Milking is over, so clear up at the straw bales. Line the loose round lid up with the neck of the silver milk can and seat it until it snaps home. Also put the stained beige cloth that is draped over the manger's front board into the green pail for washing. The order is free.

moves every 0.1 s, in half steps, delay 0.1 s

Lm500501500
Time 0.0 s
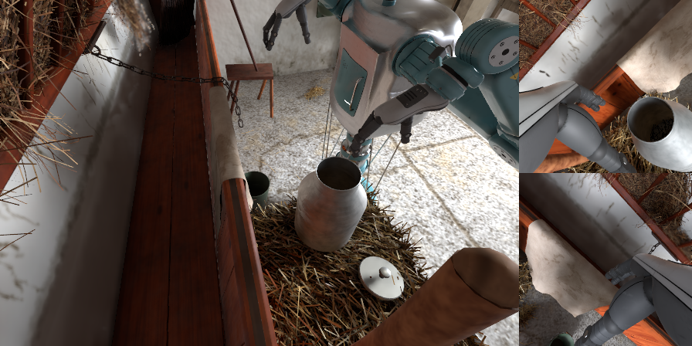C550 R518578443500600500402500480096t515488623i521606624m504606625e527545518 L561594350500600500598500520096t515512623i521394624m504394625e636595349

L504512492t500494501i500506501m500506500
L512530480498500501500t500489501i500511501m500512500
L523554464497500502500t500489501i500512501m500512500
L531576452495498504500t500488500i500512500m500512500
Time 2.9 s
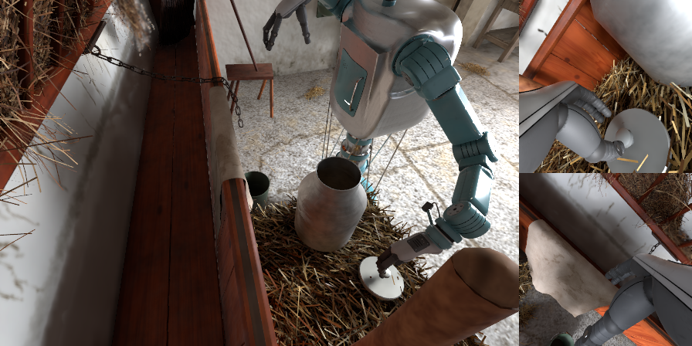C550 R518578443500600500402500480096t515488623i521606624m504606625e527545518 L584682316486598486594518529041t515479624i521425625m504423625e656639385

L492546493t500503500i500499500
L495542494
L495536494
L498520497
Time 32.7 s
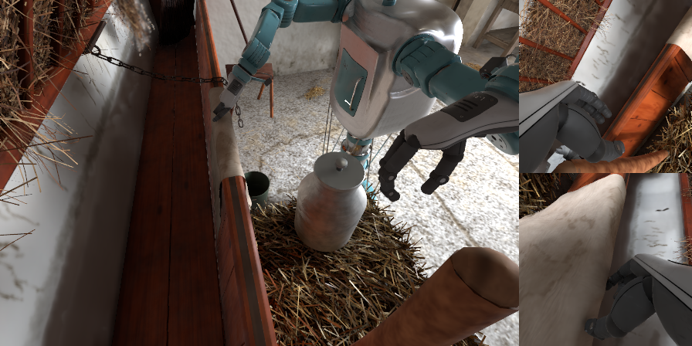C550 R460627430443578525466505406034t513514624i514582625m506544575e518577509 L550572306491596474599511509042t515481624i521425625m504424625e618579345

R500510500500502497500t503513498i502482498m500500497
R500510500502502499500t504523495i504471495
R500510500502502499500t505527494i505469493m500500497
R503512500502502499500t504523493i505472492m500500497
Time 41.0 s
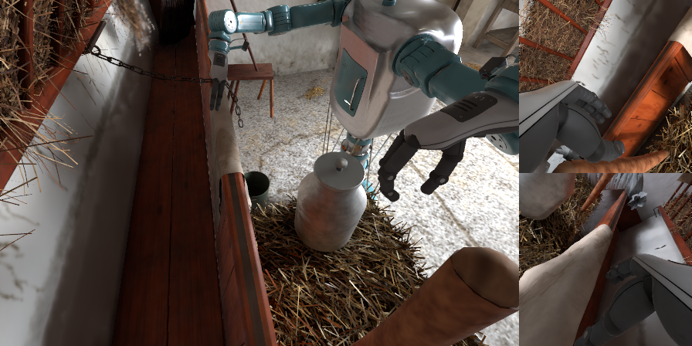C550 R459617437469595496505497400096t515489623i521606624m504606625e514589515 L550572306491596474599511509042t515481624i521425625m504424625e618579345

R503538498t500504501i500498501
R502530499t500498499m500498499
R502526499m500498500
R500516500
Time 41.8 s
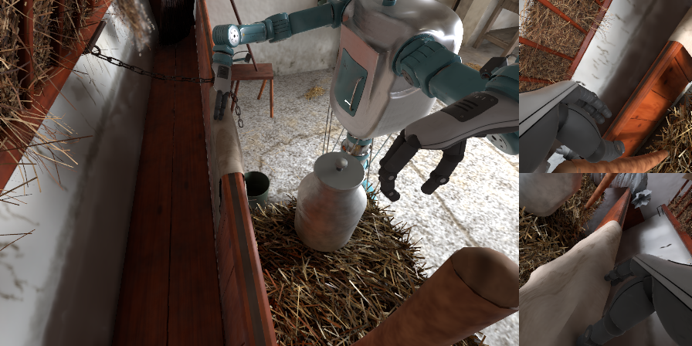C550 R460626436469595496505497400094t514492624i520601626m504602625e514595516 L550572306491596474599511509042t515481624i521425625m504424625e618579345

hold
Rt502499500
Ri501503499
Ri501503498
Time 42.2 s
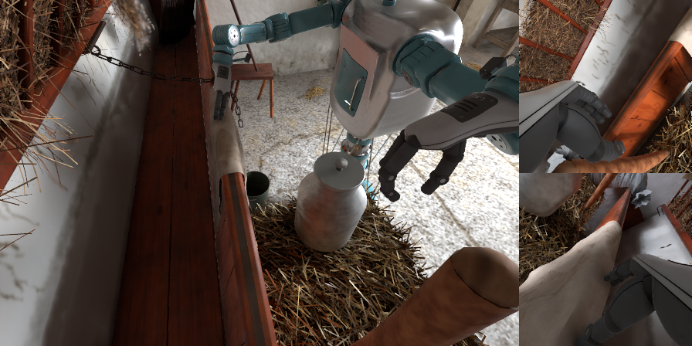C550 R460626436469595496505497400094t514491624i521600626m504602625e514595516 L550572306491596474599511509042t515481624i521425625m504424625e618579345

Ri501504498
Rt503500500i501504498
Ri501505497
Ri501506497
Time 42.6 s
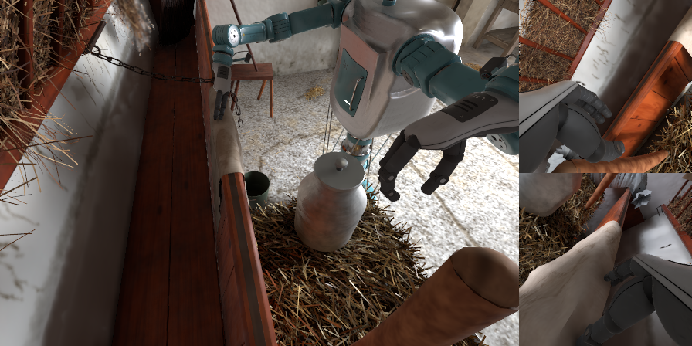C550 R460626436469595496505497400094t514492624i521600626m504602625e514595516 L550572306491596474599511509042t515481624i521425625m504424625e618579345

Ri502507496
Ri502508496
Rt503500500i501507496
Ri499499501
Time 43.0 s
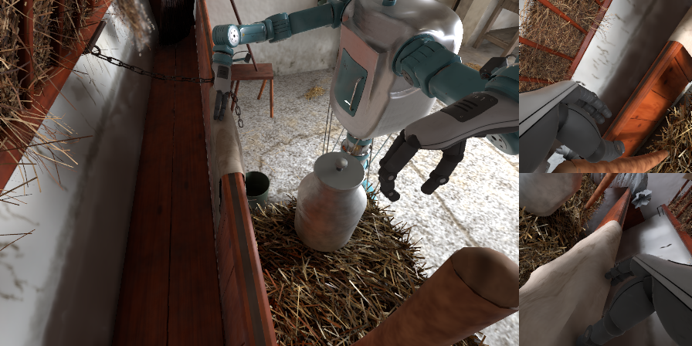C550 R460626436469595496505497400096t514492624i522605624m504602625e514595516 L550572306491596474599511509042t515481624i521425625m504424625e618579345

Rt504500500i499495503
Ri499493503
R500506500
Ri499497501
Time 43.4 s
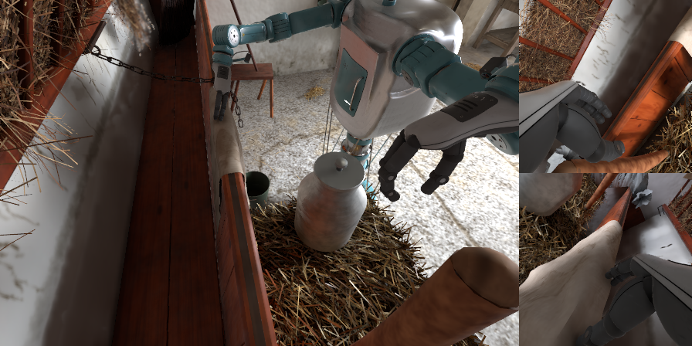C550 R460626436469595496505498400096t515492624i522604625m504602625e514595516 L550572306491596474599511509042t515481624i521425625m504424625e618579345

hold
Rt503502501i500497501
R498508501t501508501i500494500m500495500
Rt501507501
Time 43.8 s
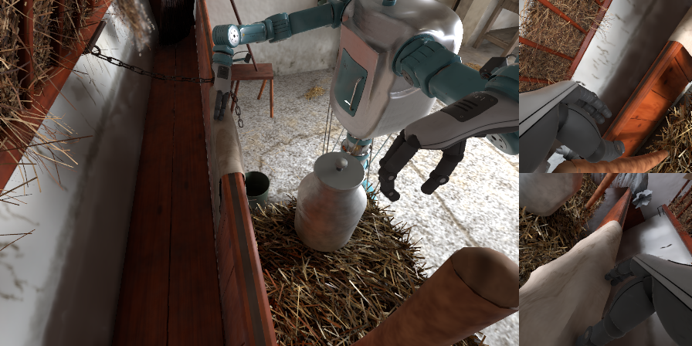C550 R460626436469595496505497400096t515491624i521602625m504602625e514595516 L550572306491596474599511509042t515481624i521425625m504424625e618579345

Ri500495500m500495500
Rt501506500i500494500m500495500
Rt501507501i500494501m500495500
Rt501507501i500494501m500495500
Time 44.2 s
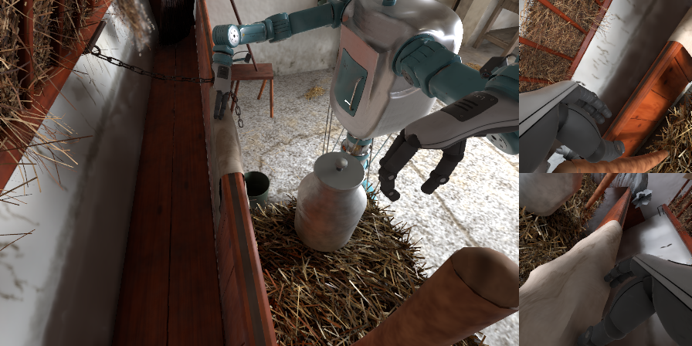C550 R460626436469595496505497400087t514494624i521597625m504596625e514595516 L550572306491596474599511509042t515481624i521425625m504424625e618579345

Rt502508501i500494500m500495500
Rm500495500
Rm500495500
Rt502506500i501494500m500495500
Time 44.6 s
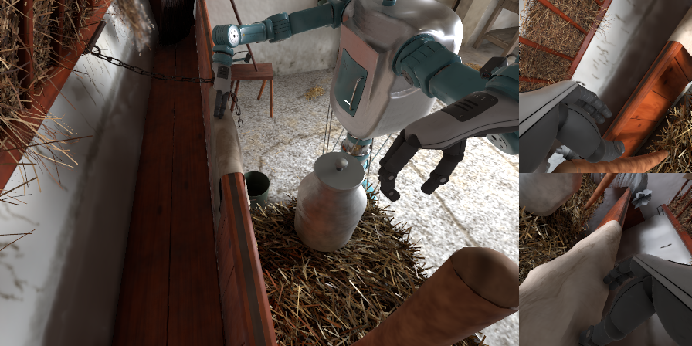C550 R460626436469595496505497400078t513498624i520592625m504589625e514595516 L550572306491596474599511509042t515481624i521425625m504424625e618579345

Rt502506501i501493501m500495500
Rt502507501m500495500
Rt502507501i500493501m500495500
Rt502506500i500495500m500495500
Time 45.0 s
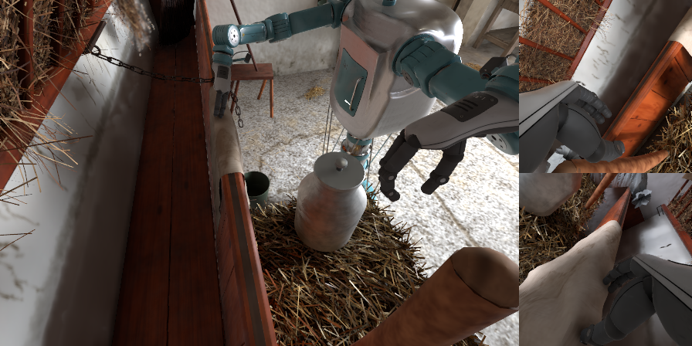C550 R460626436469595496505497400071t513500624i521589625m504583625e514595516 L550572306491596474599511509042t515481624i521425625m504424625e618579345

Rm500495500
Rt502505500m500495500
Rt502507500i500495500m500495500
Rm500495500
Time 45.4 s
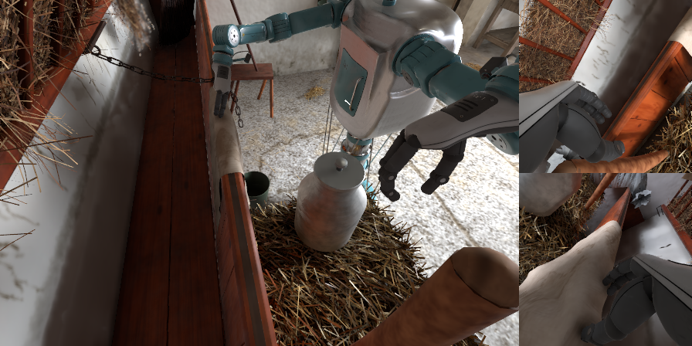C550 R460626436469595495505497400065t513502624i521588625m504577625e514595516 L550572306491596474599511509042t515481624i521425625m504424625e618579345

Rt502507501m500495500
Rt502507501i501494500m500495500
Rm500494499
R500508500t502506500i501495500m500494499
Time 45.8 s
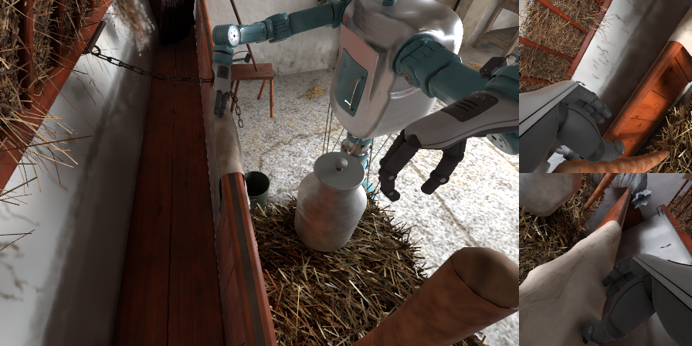C550 R460626436469595496505497400059t513505624i521586625m504572626e514595516 L550572306491596474599511509042t515481624i521425625m504424625e618579345

Ri500494500m500494500
Rm500495500
Rt502506500m500495500
Ri500495500m500493499
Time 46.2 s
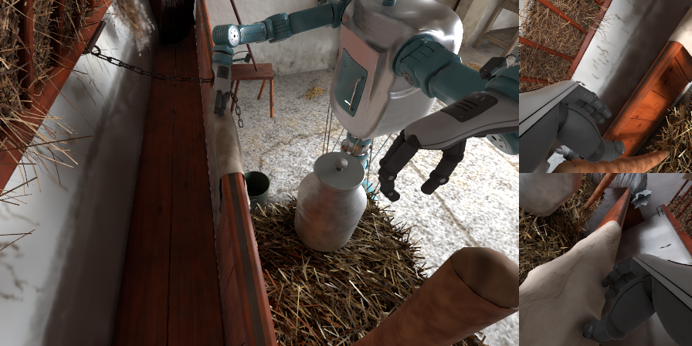C550 R460626436469595495505497400054t513507624i521584625m504567626e514595516 L550572306491596474599511509042t515481624i521425625m504424625e618579345

Rt502507500i501495500
Ri501495500m500493499
Rt502507500m500493499
Rt502507500i500495500m500493499
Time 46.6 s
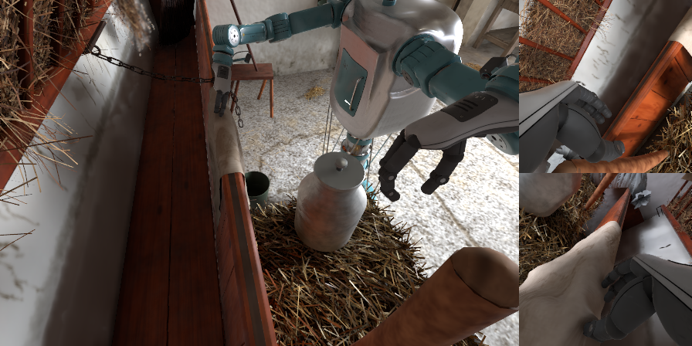C550 R460626436469595495505497400049t513508624i521581625m504563626e514595516 L550572306491596474599511509042t515481624i521425625m504424625e618579345

Rt502507500i500495500m500493499
Rt502507500m500494499
Rt502507500m500495500
Rm500495500
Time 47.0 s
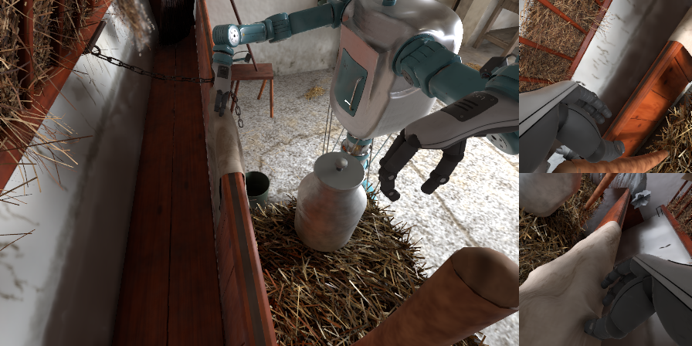C550 R460626436469595495505497400042t514511624i521581625m504555625e514595516 L550572306491596474599511509042t515481624i521425625m504424625e618579345

Rt501507500i500499500m500495500
Rt501507500m500495500
Rt502508500m500496500
Ri501500500m500497500
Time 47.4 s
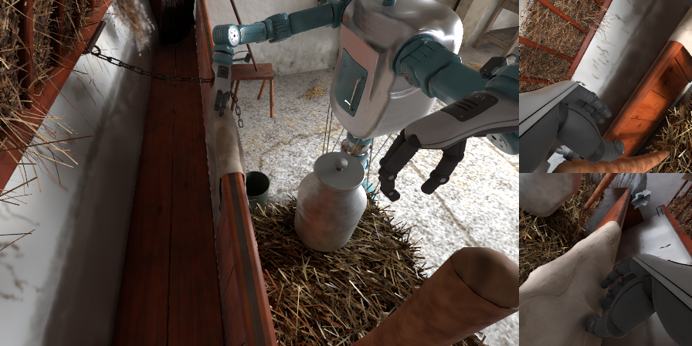C550 R460626436469595495505497400037t513513624i521581625m504549625e514595516 L550572306491596474599511509042t515481624i521425625m504424625e618579345

Rt502508500
R500508500t502508500
Rt502508500
Rt502508500
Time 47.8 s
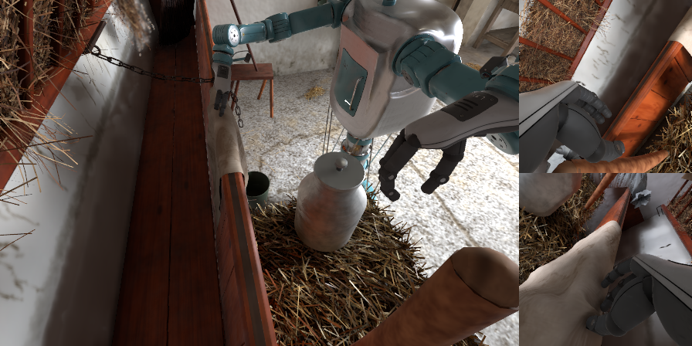C550 R460626437469595496505497400032t513517625i521582625m504546625e514595517 L550572306491596474599511509042t515481624i521425625m504424625e618579345

Rt502508500
Rt502509500
Rt502509500i500499500
Rt502509499
Rt502510499
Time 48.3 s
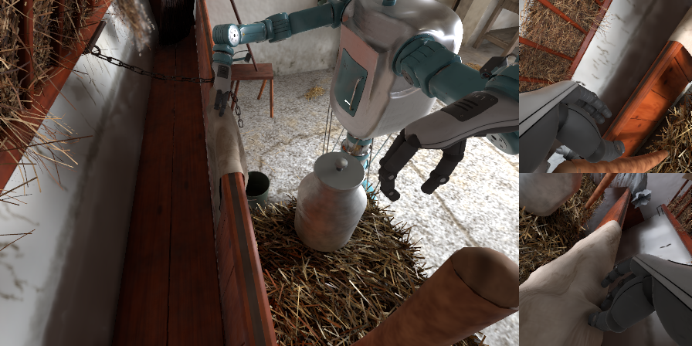C550 R460626437469595496505497400028t513522625i521582625m504546625e514595517 L550572306491596474599511509042t515481624i521425625m504424625e618579345

Rt502510499
hold
Rt502508499
Rt502508499
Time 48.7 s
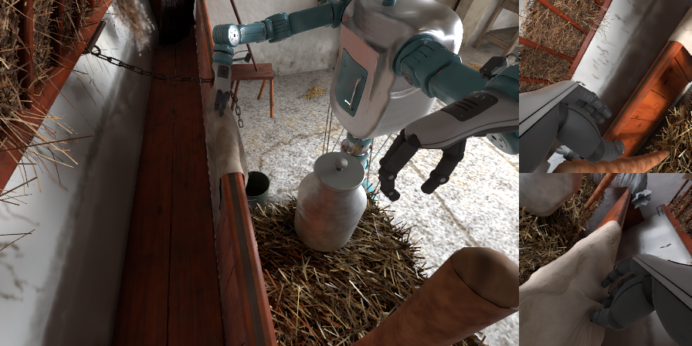C550 R460626437469595496505497400023t513526625i521582625m504546625e514595517 L550572306491596474599511509042t515481624i521425625m504424625e618579345

hold
Rt502505499
Rt503515496i500492500m500496498
Rt504526491i500484498m501493495
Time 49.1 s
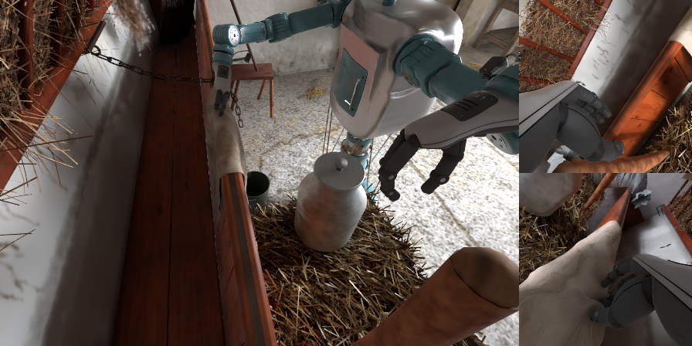C550 R460626437469595496505497400022t513528625i521582625m504546625e514595517 L550572306491596474599511509042t515481624i521425625m504424625e618579345

Rt505533487i500478497m501490494
hold
Rt504526488i500487497
R498506501t503526488i500490497
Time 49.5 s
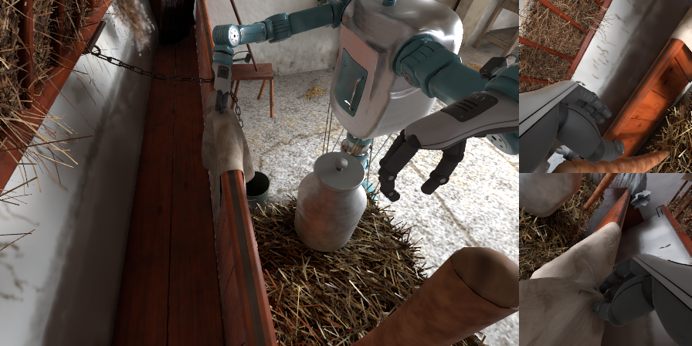C550 R460626436469595495505496400005t515538623i521568624m505548626e514595517 L550572306491596474599511509042t515481624i521425625m504424625e618579345

hold
hold
Rt503526488i499491498
hold
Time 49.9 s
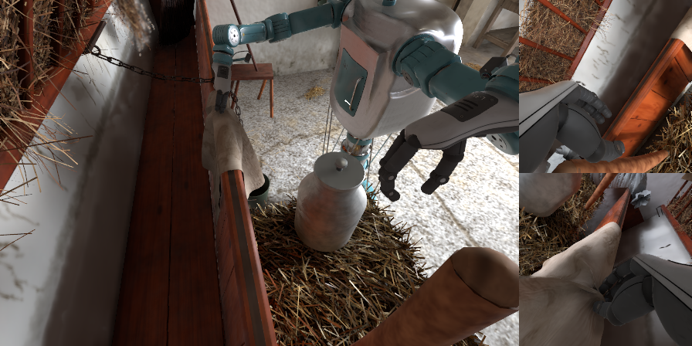C550 R460626436469595495505497400004t515539623i521566623m505549626e514595516 L550572306491596474599511509042t515481624i521425625m504424625e618579345

Rt503526488
hold
Rt503527488
hold
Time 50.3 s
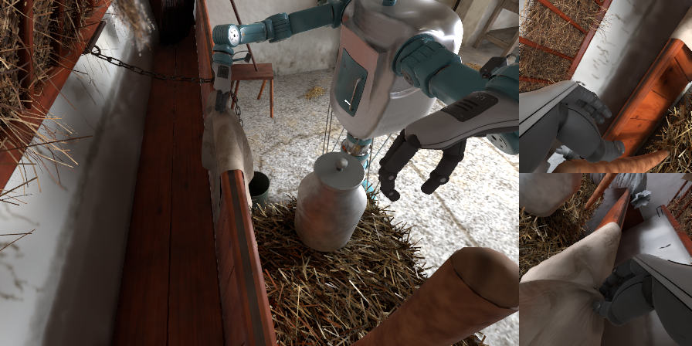C550 R460626436469595495505497400003t515539623i520566623m505549626e514595516 L550572306491596474599511509042t515481624i521425625m504424625e618579345

Ri500491498
Ri500490497
Rm500486492
Rt503527487
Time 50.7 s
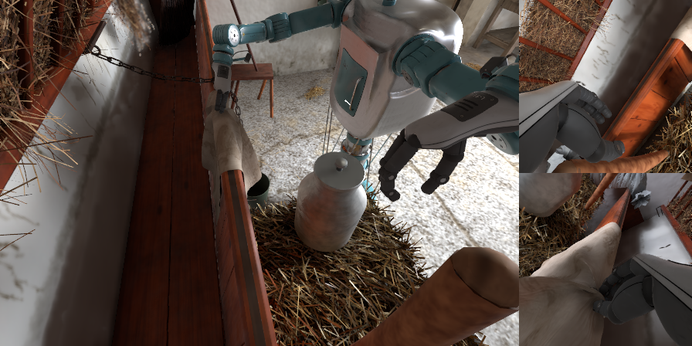C550 R460626436469595495505497400003t515539623i520566624m505550627e514595516 L550572306491596474599511509042t515481624i521425625m504424625e618579345

hold
hold
hold
hold
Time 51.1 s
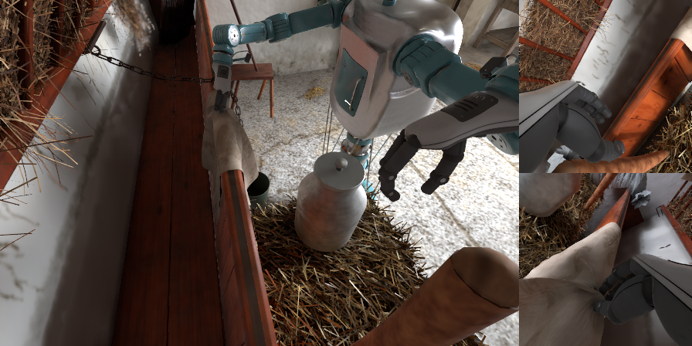C550 R460626436469595495505497400003t515540623i520565623m504550627e514595516 L550572306491596474599511509042t515481624i521425625m504424625e618579345

hold
hold
hold
hold
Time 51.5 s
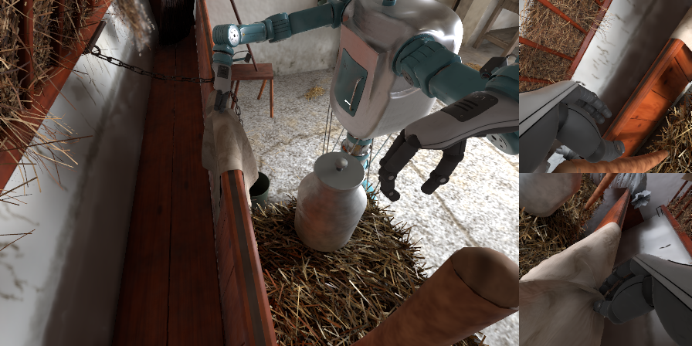C550 R460626436469595495505497400003t515540623i520565623m504550627e514595516 L550572306491596474599511509042t515481624i521425625m504424625e618579345

hold
hold
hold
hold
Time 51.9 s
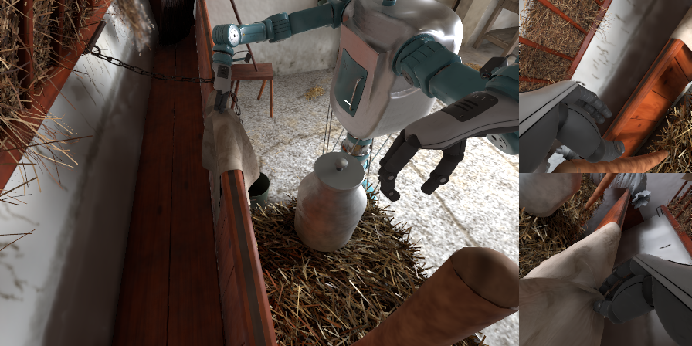C550 R460626436469595495505497400003t515540623i520565623m504550627e514595516 L550572306491596474599511509042t515481624i521425625m504424625e618579345

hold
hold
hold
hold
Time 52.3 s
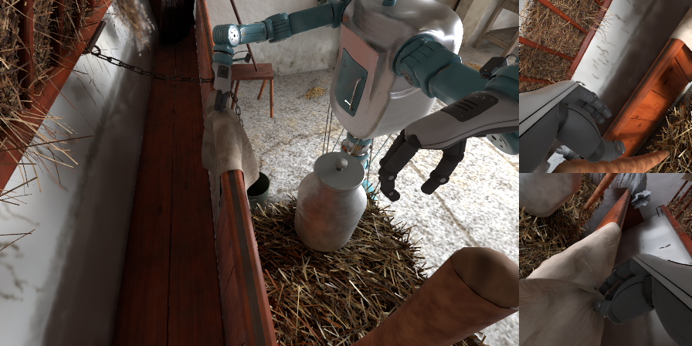C550 R460626436469595495505497400003t515540623i520565623m504550627e514595516 L550572306491596474599511509042t515481624i521425625m504424625e618579345

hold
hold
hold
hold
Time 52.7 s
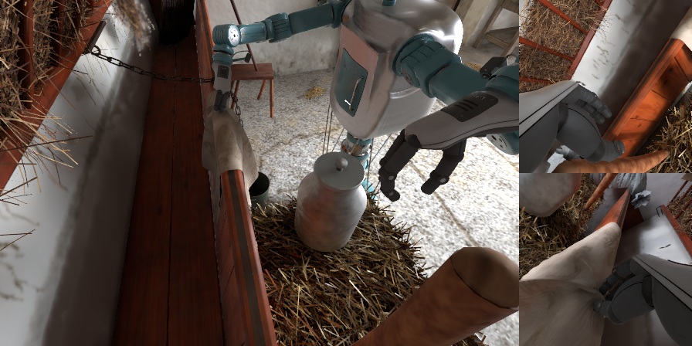C550 R460626436469595495505497400003t515540623i520565623m504550627e514595516 L550572306491596474599511509042t515481624i521425625m504424625e618579345

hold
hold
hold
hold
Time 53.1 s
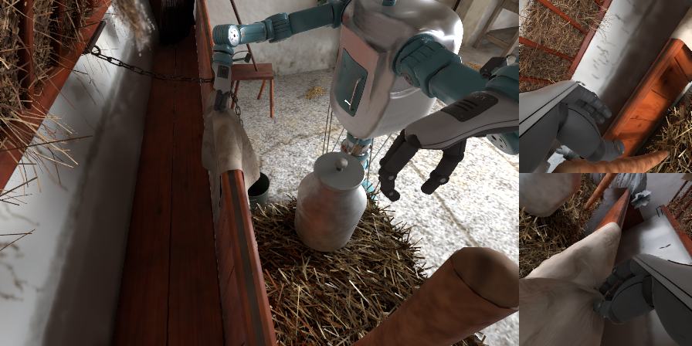C550 R460626436469595495505497400003t515540623i520565623m504550627e514595516 L550572306491596474599511509042t515481624i521425625m504424625e618579345

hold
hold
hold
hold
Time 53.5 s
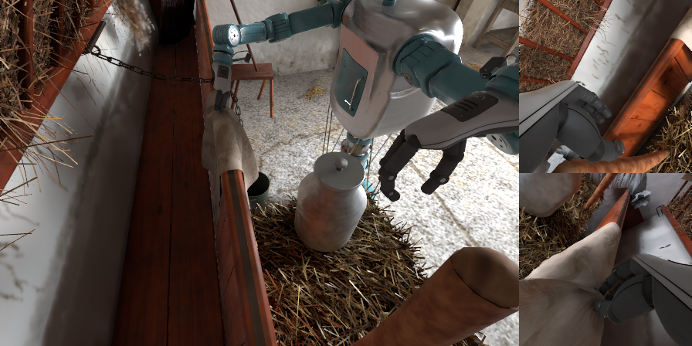C550 R460626436469595495505497400003t515540623i520565623m504550627e514595516 L550572306491596474599511509042t515481624i521425625m504424625e618579345

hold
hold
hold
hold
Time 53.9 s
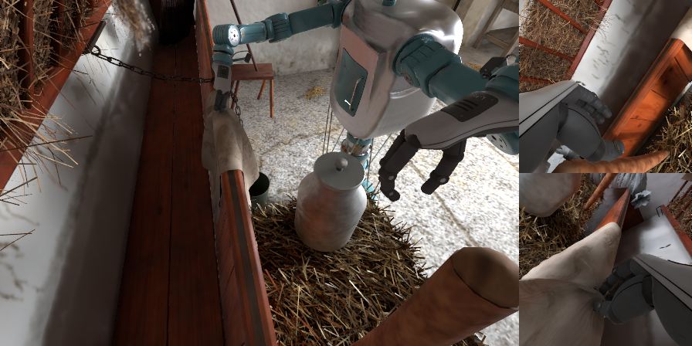C550 R460626436469595495505497400003t515540623i520565623m504550627e514595516 L550572306491596474599511509042t515481624i521425625m504424625e618579345

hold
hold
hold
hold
